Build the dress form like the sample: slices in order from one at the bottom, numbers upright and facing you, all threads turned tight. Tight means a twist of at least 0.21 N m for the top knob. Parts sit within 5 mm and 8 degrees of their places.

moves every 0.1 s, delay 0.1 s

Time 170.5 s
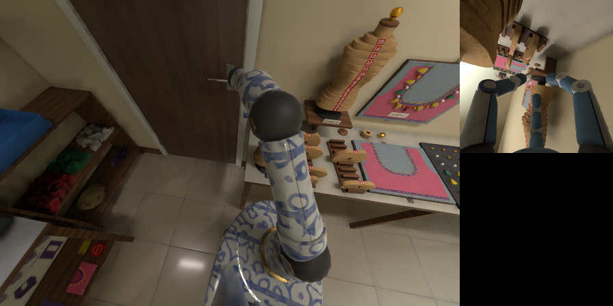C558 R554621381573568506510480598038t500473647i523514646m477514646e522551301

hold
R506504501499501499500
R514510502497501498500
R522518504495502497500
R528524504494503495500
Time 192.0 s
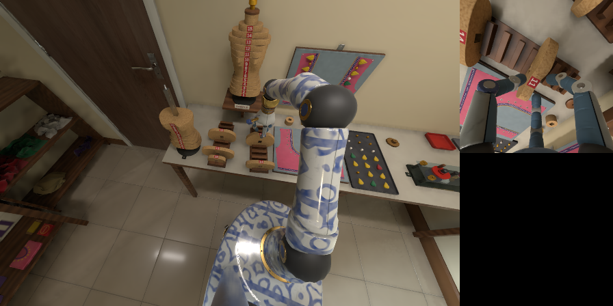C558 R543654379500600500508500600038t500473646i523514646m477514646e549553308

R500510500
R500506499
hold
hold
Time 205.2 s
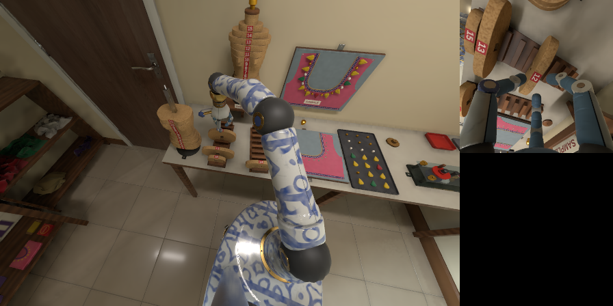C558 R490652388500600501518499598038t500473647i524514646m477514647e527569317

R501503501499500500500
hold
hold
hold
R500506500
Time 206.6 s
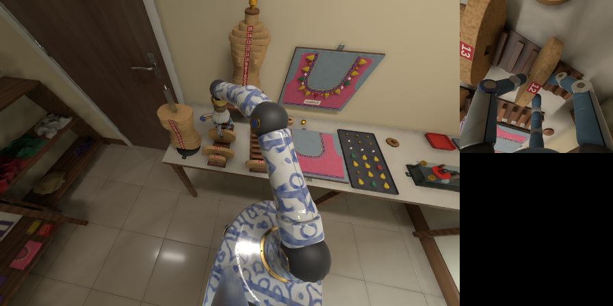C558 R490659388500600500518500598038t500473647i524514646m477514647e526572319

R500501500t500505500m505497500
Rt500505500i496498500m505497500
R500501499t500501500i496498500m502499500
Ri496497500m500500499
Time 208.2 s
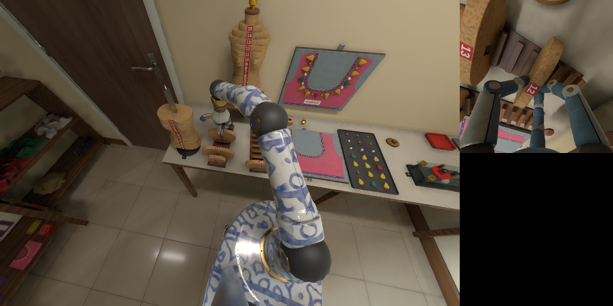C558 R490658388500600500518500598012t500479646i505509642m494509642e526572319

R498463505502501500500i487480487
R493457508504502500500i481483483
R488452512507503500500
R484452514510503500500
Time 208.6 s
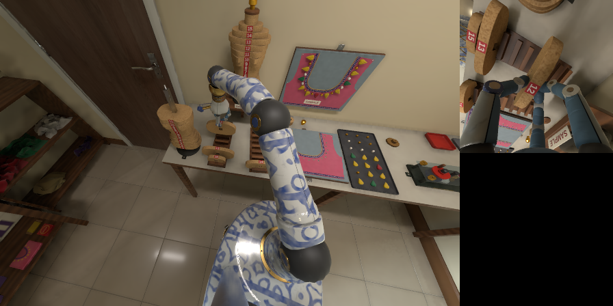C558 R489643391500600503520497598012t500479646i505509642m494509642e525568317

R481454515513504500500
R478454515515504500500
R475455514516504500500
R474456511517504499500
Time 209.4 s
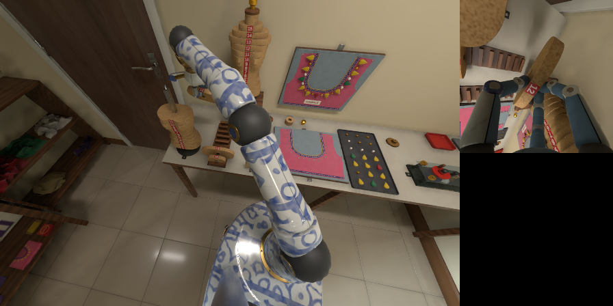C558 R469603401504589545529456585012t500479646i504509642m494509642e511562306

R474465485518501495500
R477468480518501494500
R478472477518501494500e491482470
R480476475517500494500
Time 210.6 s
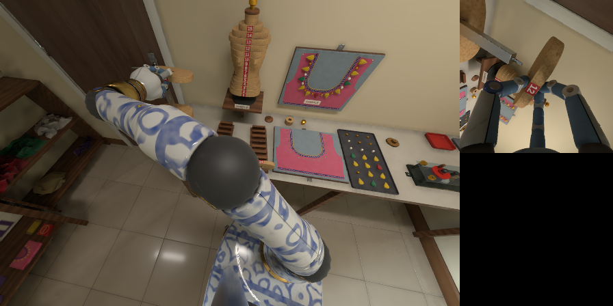C558 R445575375520526595510403524012t500479646i504509642m494509642e498546270

R488508485514498494500
R489507490511499496500
R493505494508499497500
R497503497
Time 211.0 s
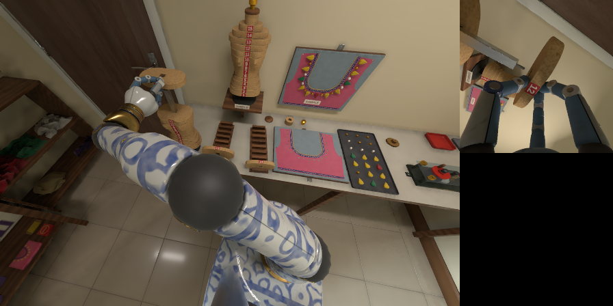C558 R439578369518502598501400502012t500479646i504509642m494509642e492550265

R500501499
hold
hold
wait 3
R501507501499501500500
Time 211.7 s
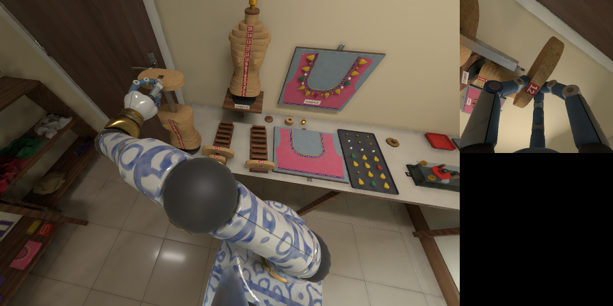C558 R439578368518500598500400500012t500479646i504509642m494509642e492550265

R501513502498501500500
R500515502498500499500
R501515501
R501515500
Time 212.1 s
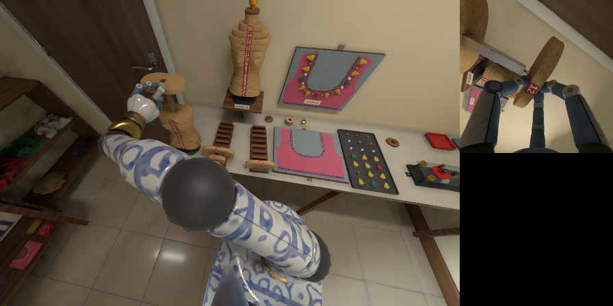C558 R439584369518502598499400503012t500479646i504509642m494509642e490552266

R500514500
R500512500
R501510500
R501506500
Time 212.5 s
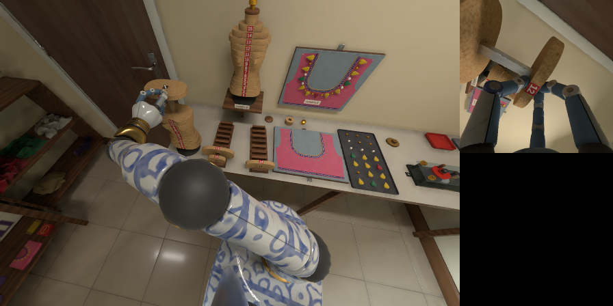C558 R439589369518502598499400502012t500479646i504509642m494509642e489553266

R500502500
Ri482482483
hold
hold
R500500500t500514494i490490492m510492493
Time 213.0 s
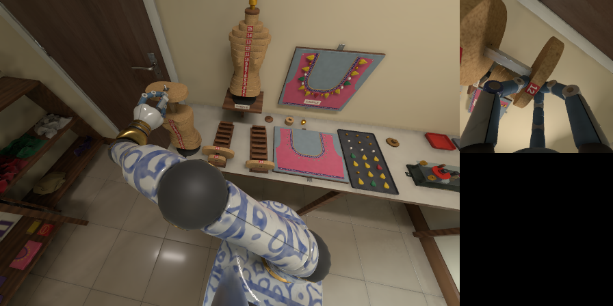C558 R439591369518502598499400503012t500479646i504509642m494509642e488554267

Rt500501500i499500500m501500500
Rt500499500i501500500m499500500
R501500500t500499500i501501500m499501500
Rt500499499i502501499m498501499
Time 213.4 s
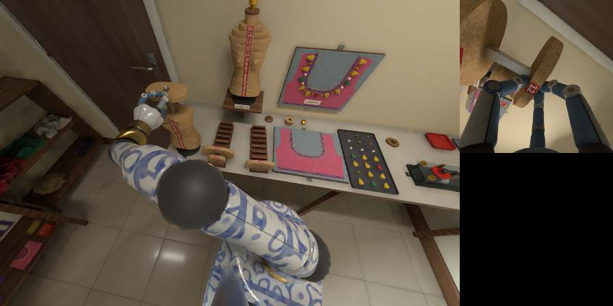C558 R439591369518502598499400503016t500477647i506510643m492510643e488554267

R500501500t500498500m498501500
R500506500t500496500i510503502m492502502
R500512500t500495499i513503503m490502503
R500519500501500501500t500497500i513502504m490502504
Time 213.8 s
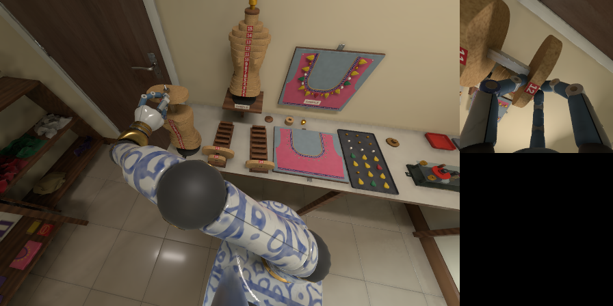C558 R439593369518502598499400503024t500473647i511512643m488511643e488554267

R500525500502500501500m492501503
R500523500502500500500i505500501
R501517500
R501508500
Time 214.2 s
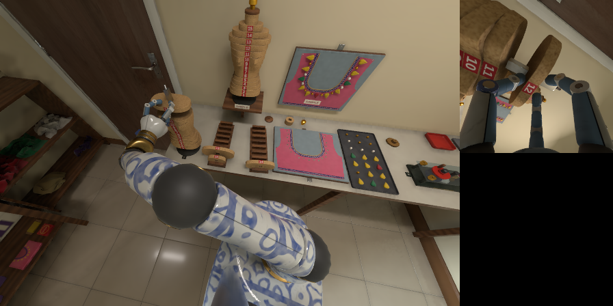C558 R439602369518500598499400500036t500471647i521513646m479513647e484559267

hold
R500500500m499500500
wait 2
R499500493
R498501485t500501500
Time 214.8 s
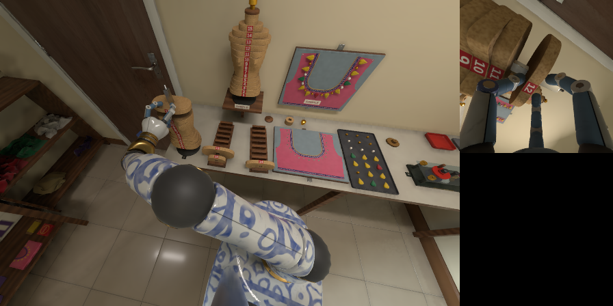C558 R439604369518500598500400500038t500471647i522513646m478513647e483560268

R497502479
R497504478500500501500
R498505481496501502500
R501506483491502502500t500502500
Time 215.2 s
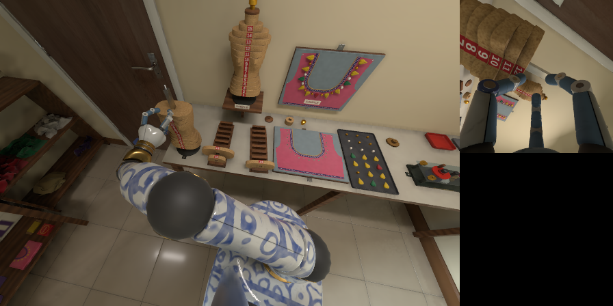C558 R438605360518501598500400501037t500472647i522513646m478513647e483558264

R505509485487502503500
R507512486484502504500
R510513488482502504500
R512514489481502504500
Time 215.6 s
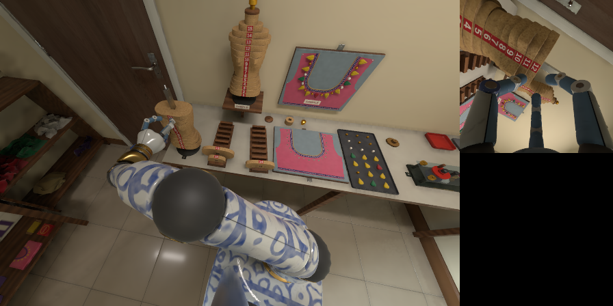C558 R440611353520522595506402521036t500473647i522513646m478513647e487553263

R514515491481502504500
R516517493481502504500
R519519496480502504500
R521520498480501504500
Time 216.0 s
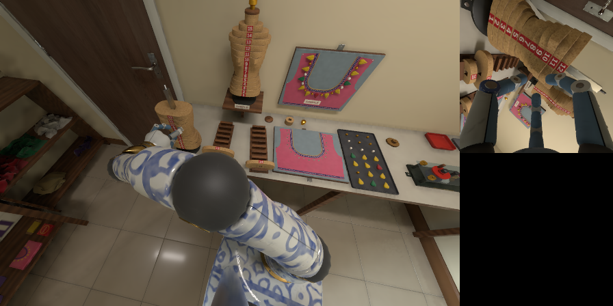C558 R446619349520549585512413548036t500474647i522513646m478513647e495547265

R523521500481501504500
R526523502481501504500
R528525505481500504500
R528525508480499504500
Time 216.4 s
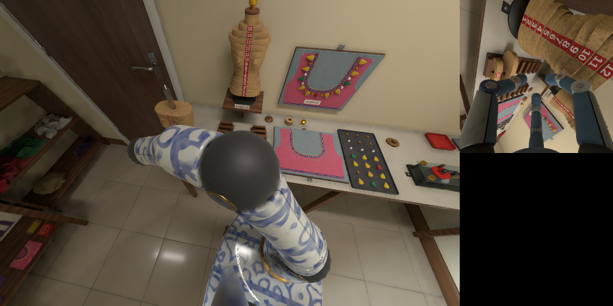C558 R457629349517572567517431570036t500474647i522513646m478513647e504542270

R527525510480499504500
R527526512481499505500
R526525513482499505500
R525524514481499505500
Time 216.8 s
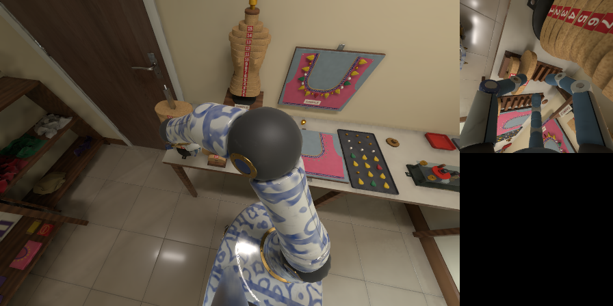C558 R468641353511589544519455587036t500474647i522513646m478513647e512541279

R525524515481499504500
R525522515481498504500
R524519514482498504500
R523516512484498504500
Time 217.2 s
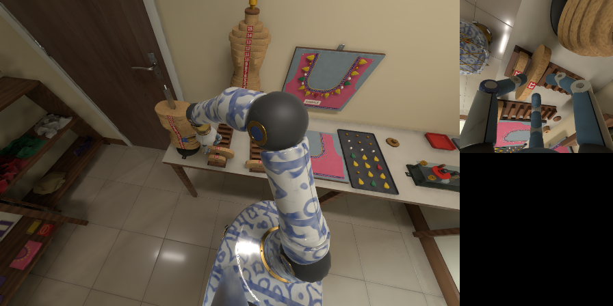C558 R479652358504598517520482596036t500474647i522513646m478513647e520546294

R517511508488498503500
R511507505492499502500
R506503503496500501500
R502501501498500501500
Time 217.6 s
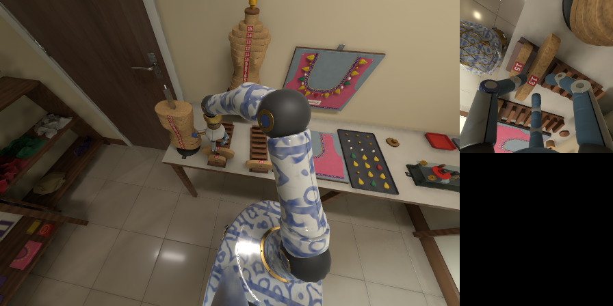C558 R485656361500600501518499598036t500474647i522513646m478513647e526552304

hold
hold
hold
R501506500501500499500
R501513500
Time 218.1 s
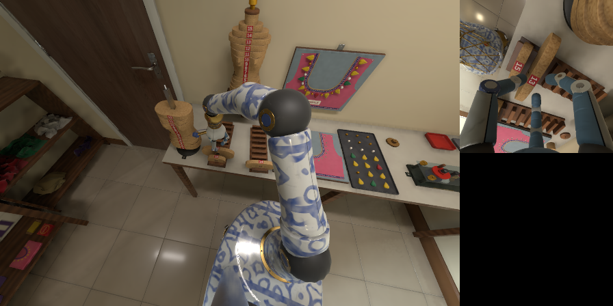C558 R485657361499600500518500598036t500474647i522513646m478513647e527553305

R500514499500500499500
R500512499
R500507500
hold
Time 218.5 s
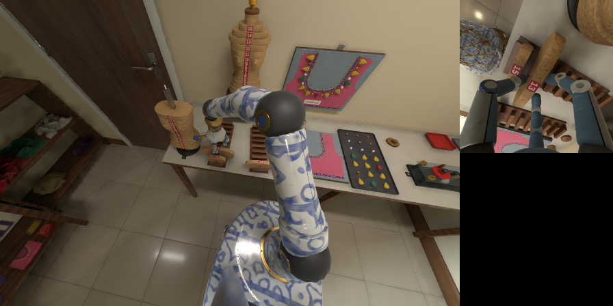C558 R485662361501600500518499598036t500474647i522513646m478513647e526555306

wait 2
R500501500t500506500i497498501m505498500
hold
R500501500t500506500i496498500m505498500
Rt500501500i495497500m502498500
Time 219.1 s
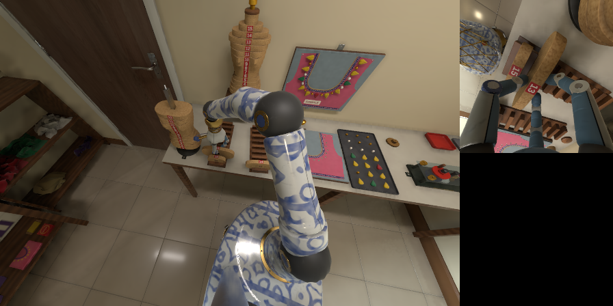C558 R485663361501600501518499598030t500478647i521512647m481512647e525555307

R501501500i495497499m499499499
Ri495496499
Ri495496499
Rt500512495i489493494m512493495
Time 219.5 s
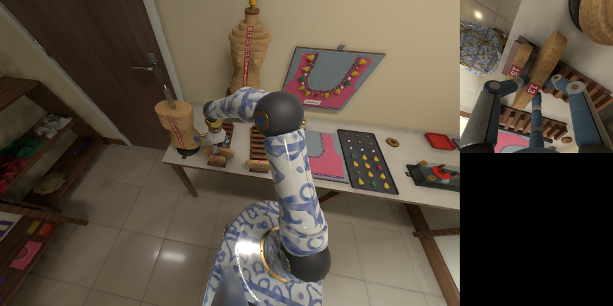C558 R486663361501600501518499598027t500477647i516510647m481511646e525555307

Rt500521490i480487487m524486487
Rt500528484i473482478m530482479
Rt500528484i479482482m521483484
Rt500529484i485482487m513483489
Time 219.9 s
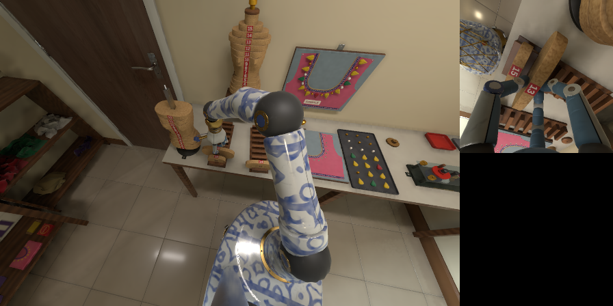C558 R486663361501600500518500598012t500479647i506509642m494509642e525555307

Rt500527485m512483489
Ri486481487m511482489
R500498500
R500490499i488480487m511481489
R500480499
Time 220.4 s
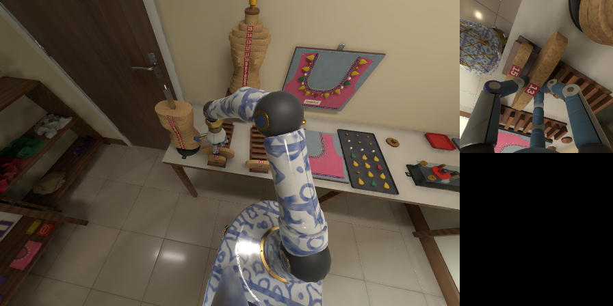C558 R486663361501600500518500598012t500479646i506509643m494509642e526555307

R501470498502500500500i489479487m510481489
R501461498505501500500
R502453496509502500500t500528484i490479488m509480489
R503448495513502500500
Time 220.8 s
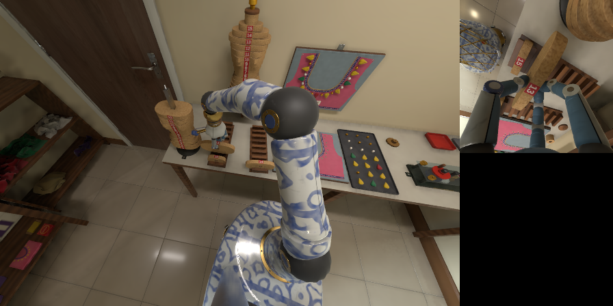C558 R486648361501600506519494598012t500479647i506508643m494508642e527549300

R503446495515502500500i491479489m507480490
R501445495516502499500
R498446495516502499500t500529483i492479489m506480490
R494446495517502499500
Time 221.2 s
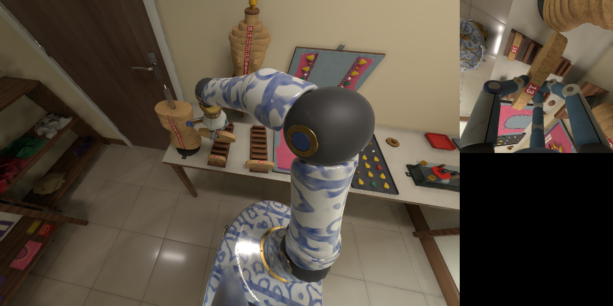C558 R487624359501596529522471593012t500478647i506508643m494508642e531536282

R491447495517501499500i493478489m505479491
R487448495518501499500
R481450495518501499500t500530483i494478490m504479492
R475453496518500499500
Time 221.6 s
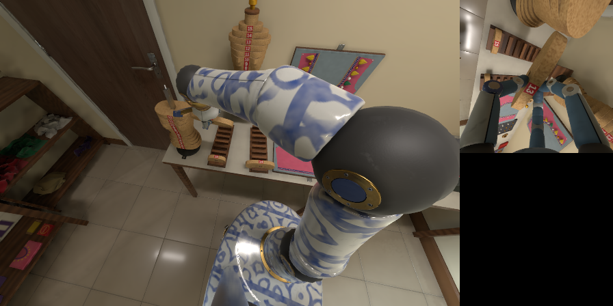C558 R482601358503584554523447582012t500478647i506507643m494507642e534530267

R471458498519499499500
R468462499519499498500
R465467500519500497500
R464473502519500497500
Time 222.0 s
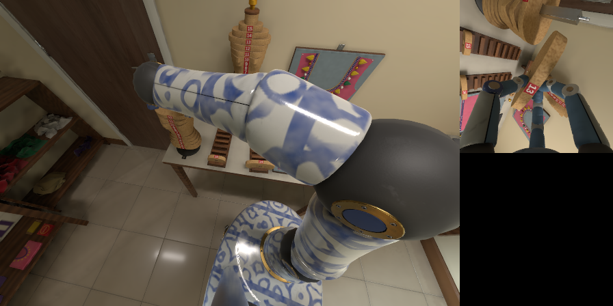C558 R469582357505566575521426564012t500478647i506507643m494507643e532530263

R466480505519500496500
R470487508518501495500t500531482i495479490m503479491
R473494511518501494500
R476499513518502493500
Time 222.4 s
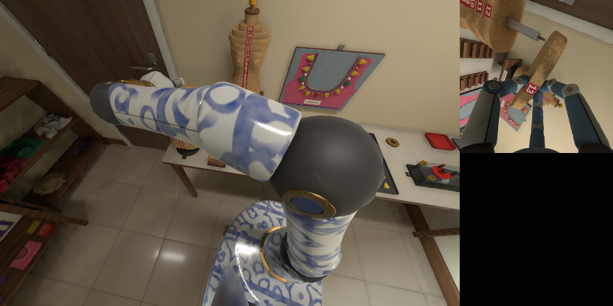C558 R455573360509543590517410541012t500478647i506507643m494507643e523533267

R478505514518502493500
R479509515518502492500
R479512514517502492500
R480514512516502493500
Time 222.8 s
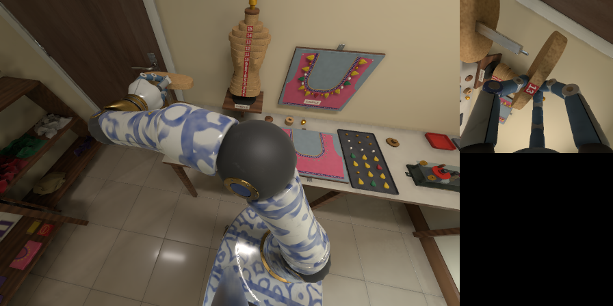C558 R446574367516516597507401516012t500478647i506507643m494507643e509540273

R484512509512501494500
R488508505508500496500
R495504502t500531481i495479491m502479492
hold
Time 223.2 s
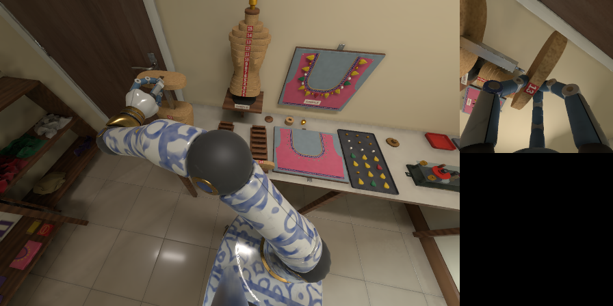C558 R439578370518500598500400500012t500477647i506507643m494507643e497550277

hold
hold
hold
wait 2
R500508502500501499500
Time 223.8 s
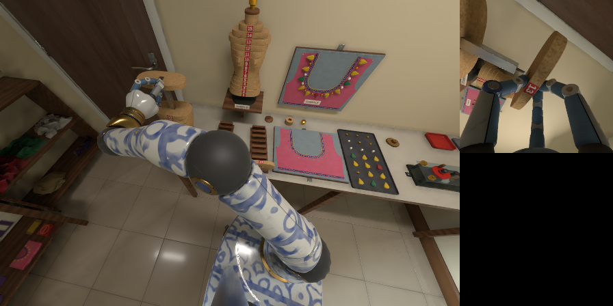C558 R439578370518500598500400500012t500477647i506507643m493507643e497550277

R500516503500503498500
R500519502
R501518500
R502516500
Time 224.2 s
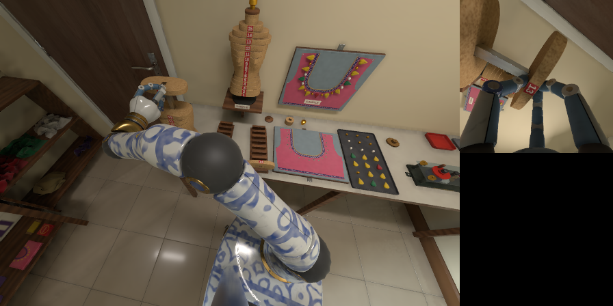C558 R439585371520499598498400500012t500477647i506507643m493507643e494553278

R501514501
R500509500
hold
hold
